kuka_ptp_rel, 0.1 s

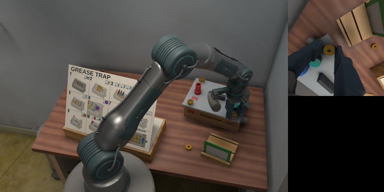R joints 71 40 91 0 48 -74, 230 -569 138, 0 0 -100, -6 100 0, 35. Torso joints 248. Base. Camera -573 -78 1197, 69 -10 -72, -20 -98 -6

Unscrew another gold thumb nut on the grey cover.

PTP_REL {A1 -0.25, A2 0.21, A3 -0.44, A4 -0.05, A5 0.24, A6 11.97}
